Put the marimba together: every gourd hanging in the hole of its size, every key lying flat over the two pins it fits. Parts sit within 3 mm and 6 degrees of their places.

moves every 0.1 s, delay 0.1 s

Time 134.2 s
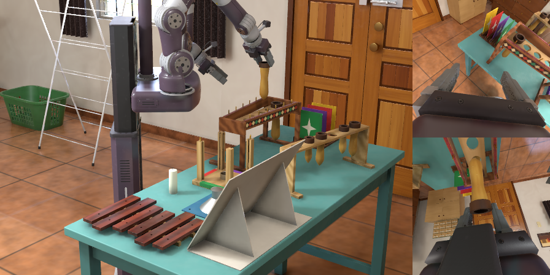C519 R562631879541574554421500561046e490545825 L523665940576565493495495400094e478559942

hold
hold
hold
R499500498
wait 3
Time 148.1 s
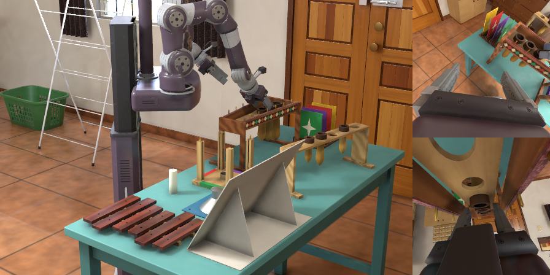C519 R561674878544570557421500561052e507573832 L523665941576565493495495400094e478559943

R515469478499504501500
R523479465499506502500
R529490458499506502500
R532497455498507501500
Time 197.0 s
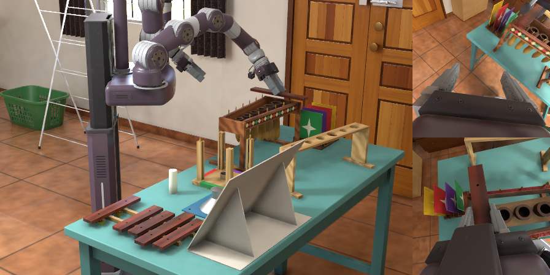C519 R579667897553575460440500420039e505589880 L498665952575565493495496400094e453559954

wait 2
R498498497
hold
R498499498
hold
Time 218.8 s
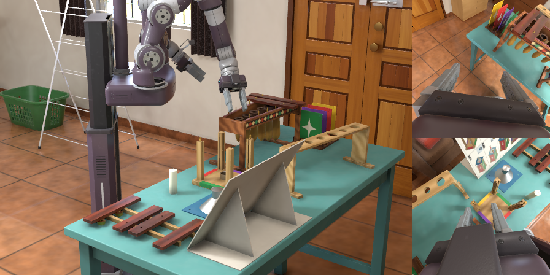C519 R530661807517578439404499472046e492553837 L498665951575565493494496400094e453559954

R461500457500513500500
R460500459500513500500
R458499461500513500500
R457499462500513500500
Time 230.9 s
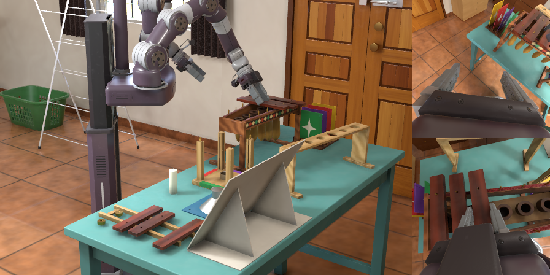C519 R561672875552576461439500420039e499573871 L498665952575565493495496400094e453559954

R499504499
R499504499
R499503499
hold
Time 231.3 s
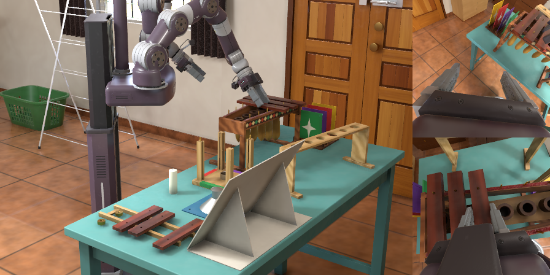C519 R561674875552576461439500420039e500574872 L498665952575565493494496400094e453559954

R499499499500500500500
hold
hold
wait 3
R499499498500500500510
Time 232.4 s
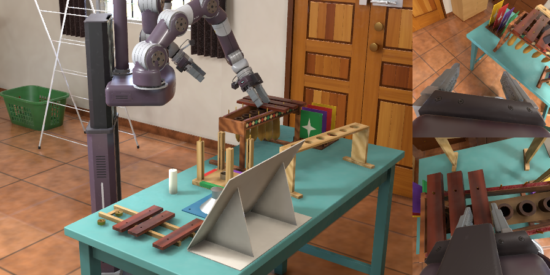C519 R561673875552576460439500420045e499574872 L498665952575565493494496400094e453559954

R496474491500502500500
R492474481500505501500
R487480467501508501500
R482488453501511501500
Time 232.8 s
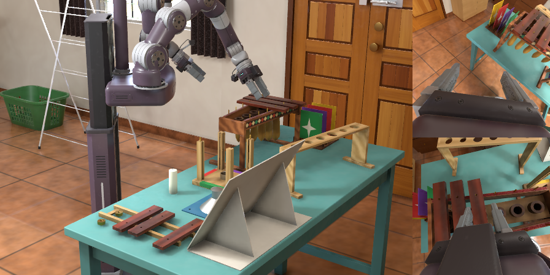C519 R559664871550576459437500422045e496566867 L498665952575565493494496400094e453559954

R479494447500513501500
R478498446500513501500
R478500446500514500500
R478500446500514500500
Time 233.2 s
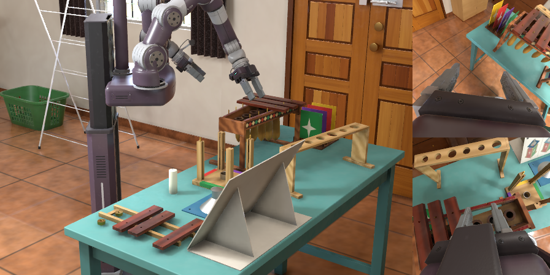C519 R551661850542577453425500434045e494559857 L498665951575565493494496400094e453559954

R477500446500513501500
R477500447500513501500
R478500447500514501500
R478500447500514500503
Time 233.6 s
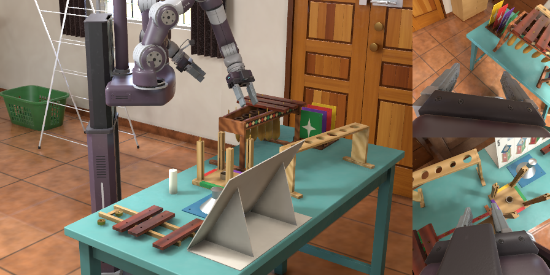C519 R542661827531578446413500450045e493555846 L498665952575565493494496400094e453559954

R477500447500513500500
R477499447499513500500
R478500447499513500500
R478500448499513500500
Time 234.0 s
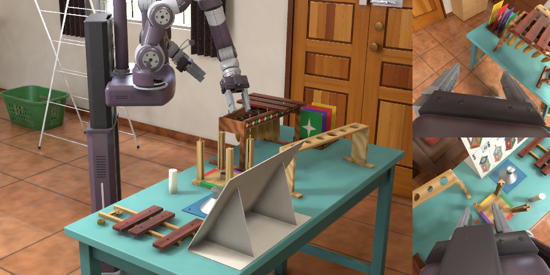C519 R533661804520578441405500468048e492553835 L498665951575565493494496400094e453559954

R478500448499514500500
R477500448499514500500
R478499448499513500500
R478499448498513500500
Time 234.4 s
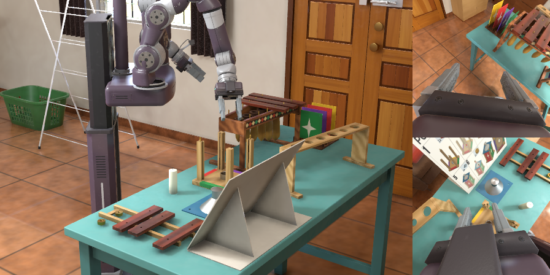C519 R524662781508578438401500487048e491553822 L498665951575565493494496400094e453559954

R478500448498513500500
R478500449498513500500
R478499448498513500500
R478499448498513501500
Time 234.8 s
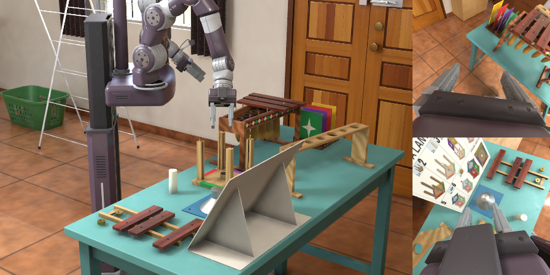C519 R514662758496577437400500506048e490555809 L498665951575565493494496400094e453559954

R478499448498513501500
R478500449498513500500
R478500450497513500500
R479500449497513501500
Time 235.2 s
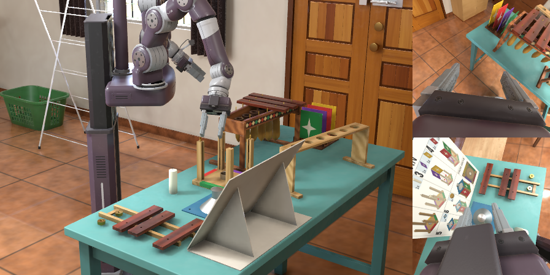C519 R505662736483576438403500526048e488559795 L498665951575565493494496400094e453559954

R479503449497513501500
R479508450497512501500
R480515452498511501500
R480521455498511501500
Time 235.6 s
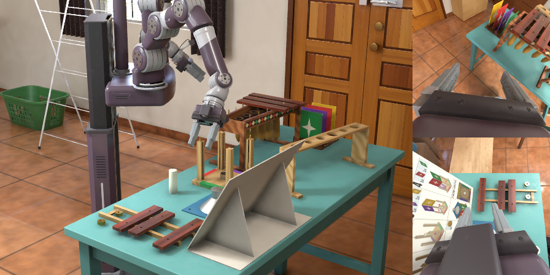C519 R496664713470574440410499544048e487567782 L498665951575565493494496400094e453559954

R483530460497510501500
R486538467497508500503
R489545476498506500500
R493550485498504500500
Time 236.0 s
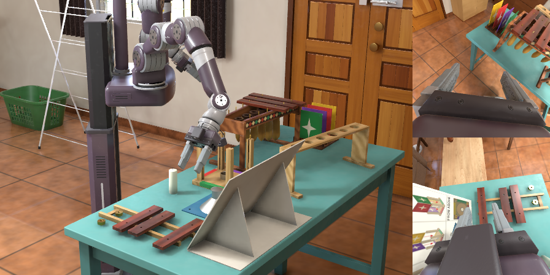C519 R488677696460573444418499557049e487584768 L498665951575565493494496400094e453559954

R496552493
R499552498
R500543501
R500531502
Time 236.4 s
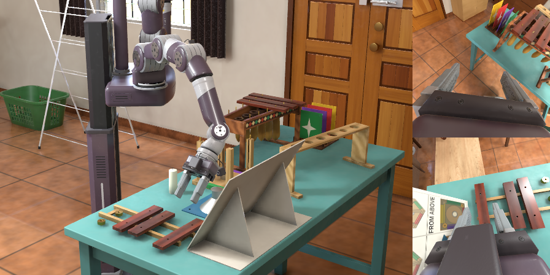C519 R486699691458572445420499560051e488605762 L498665951575565493494496400094e453559954

R500516501
hold
hold
hold
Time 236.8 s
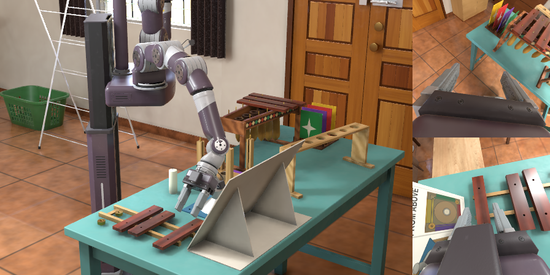C519 R486708691458572444420500560051e489613761 L498665951575565493494496400094e453559954

hold
hold
R500499503
hold
hold
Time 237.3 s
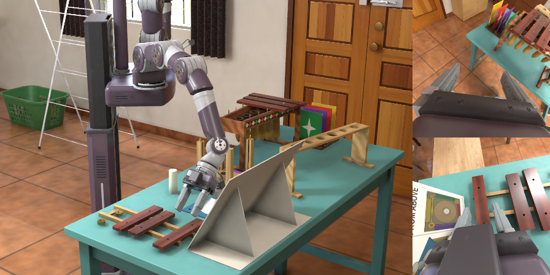C519 R487708692458572444420500560051e489613761 L498665951575565493494496400094e453559954

hold
R497504497500500500497
R494510492
R492515488500501500500
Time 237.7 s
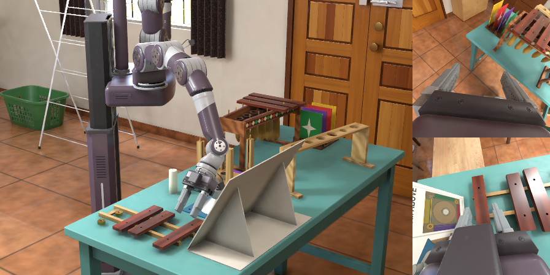C519 R486710691458572444420500560048e488614761 L498665951575565493494496400094e453559954

R491519487
R492519489
R494517493
R496514496
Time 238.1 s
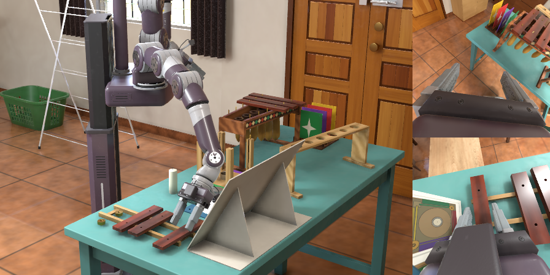C519 R482718685457572445421499561048e485625759 L498665951575565493494496400094e453559954

R497512497
R498507498
hold
hold
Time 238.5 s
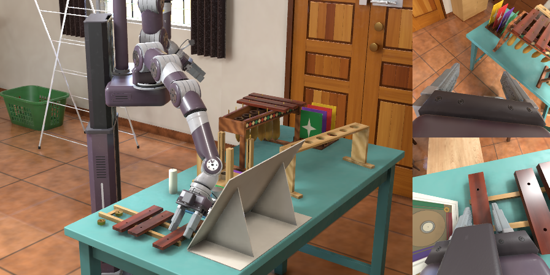C519 R481722684458572445420500561048e484632760 L498665951575565493494496400094e453559954

R500499501500500500482
R500499501
hold
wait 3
R499489501
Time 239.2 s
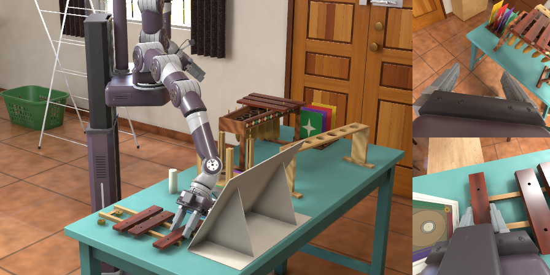C519 R482722684458572445420500561039e484632760 L498665951575565493494496400094e453559954

R499476501
R500462500
R500452501
R500445501
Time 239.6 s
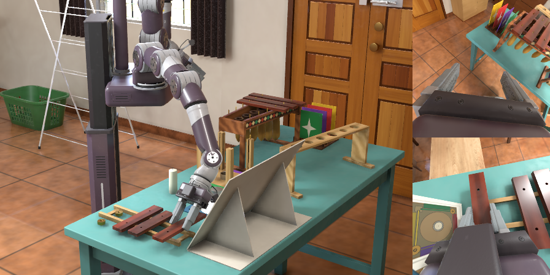C519 R482714684458572444420500560039e484622759 L498665951575565493494496400094e453559954

R499444501
R500443503500500500500
R502444508501499500500
R506447516501497500500
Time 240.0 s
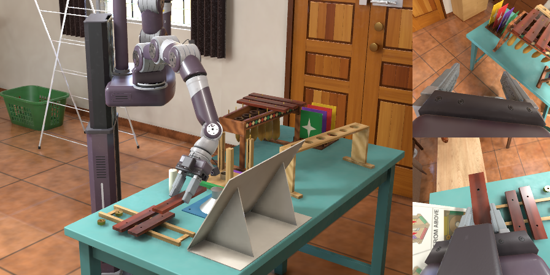C519 R482690684459572444420501560039e484600760 L498665951575565493495496400094e453559954

R509450524501494500500
R513458534501492500500
R516466541501491500500
R517476545501489500500
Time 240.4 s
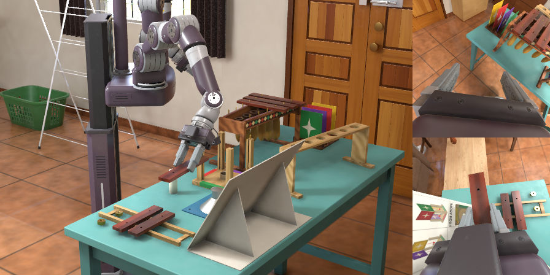C519 R486670694465573441415501552039e483578770 L498665951575565493495496400094e453559954

R519484548502488500500
R520490551502488500500
R520495552502488499500
R520498551502487499500
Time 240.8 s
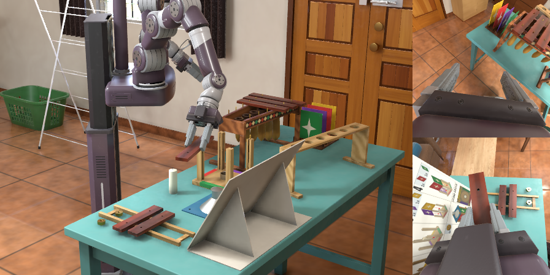C519 R494663715476574437407500536039e484564784 L498665951575565493495496400094e453559954

R520499552502487500500
R520499552502487500500
R521499552501487500500
R521500552501487500500
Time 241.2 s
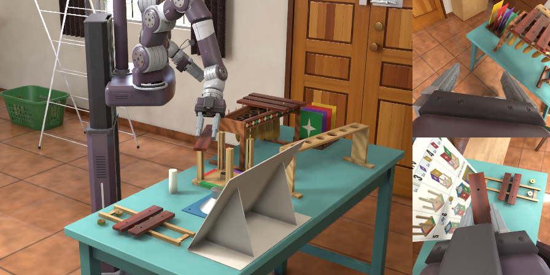C519 R503662738489575435401500517039e486558797 L498665951575565493495496400094e453559954

R520500552501487500500
R520499551502486500500
R521499551502486500500
R521500552501487499500
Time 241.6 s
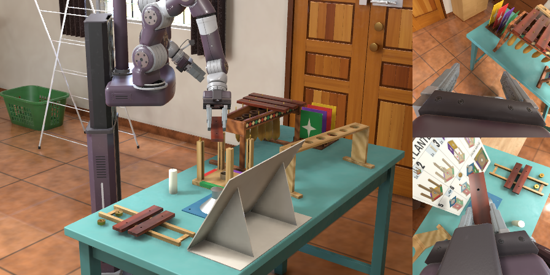C519 R512662761501576435400499497039e488555810 L498665951575565493495496400094e453559954

R521500552501487500500
R521500552501487500500
R521500552501487500500
R521500552500486500500
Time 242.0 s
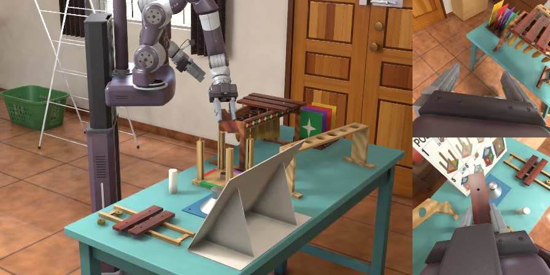C519 R522662784514576436402500478039e490554824 L498665951575565493495496400094e453559954

R521499552500486499500
R521499552500486499500
R521500553500486500500
R522500553500487500500
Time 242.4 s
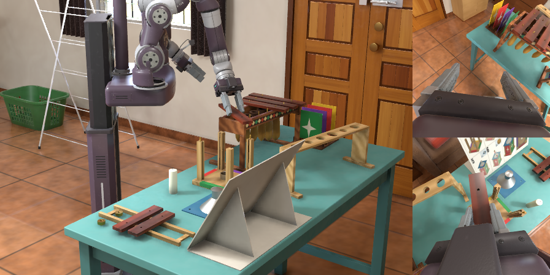C519 R530662806527575440409500459039e491554837 L498665951575565493495496400094e453559954

R522500553500487499500
R521500552500486499500
R521499553500486499500
R521499553500486499500
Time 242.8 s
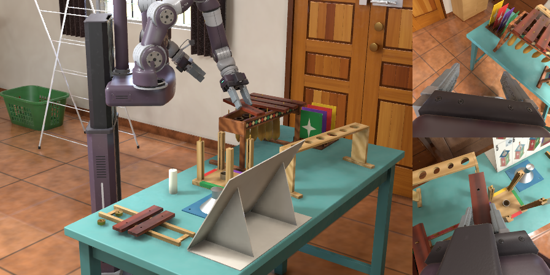C519 R540663830538575445419499442039e492557850 L498665951575565493495496400094e453559954

R521499553500486499500
R521501552500486498500
R519505549500487498500
R514509537500491499500
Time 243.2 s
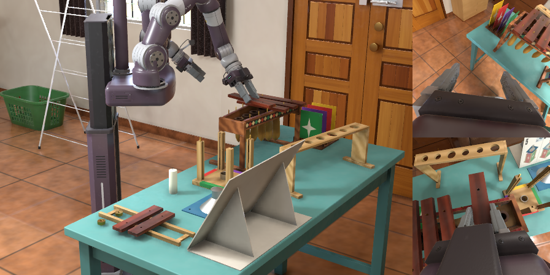C519 R548663853549573453432499427039e492560860 L498665952575565493495496400094e453559954

R509512522500494499500
R504508510
R501503502
hold
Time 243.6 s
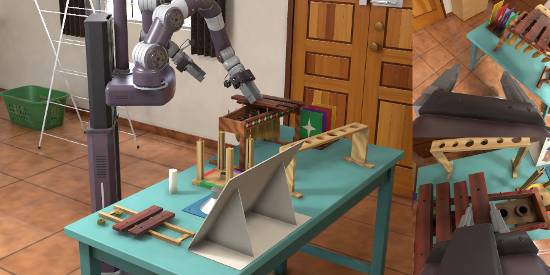C519 R553667864554572458439500421039e494566867 L498665952575565493495496400094e453559954

hold
hold
R499499500
hold
R498500499499499500500
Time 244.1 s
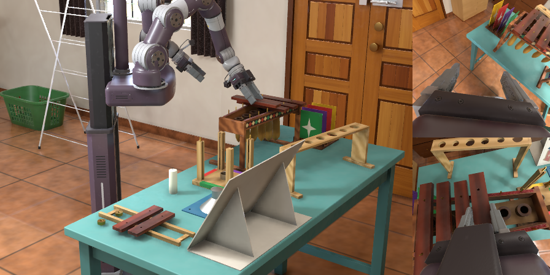C519 R553668864555573458439500421039e494566867 L498665952575565493495496400094e453559954

R497502498499498500500
R498504498
R499504498
R499504499
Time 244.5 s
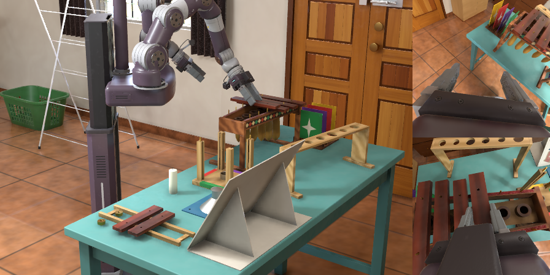C519 R552669864555572458441499420039e495567867 L498665952575565493494496400094e453559954

R499504499
R499504499
R499504499
R499504499
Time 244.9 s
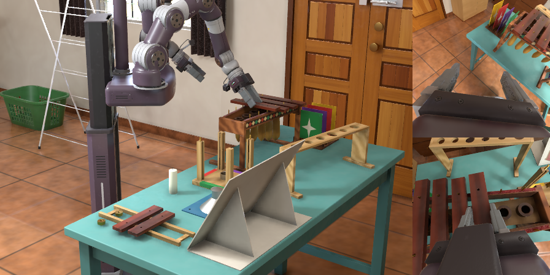C519 R552671864555572458440499420039e495568868 L498665952575565493494496400094e453559954

R499505499
R499505499
R499505499
R499504499
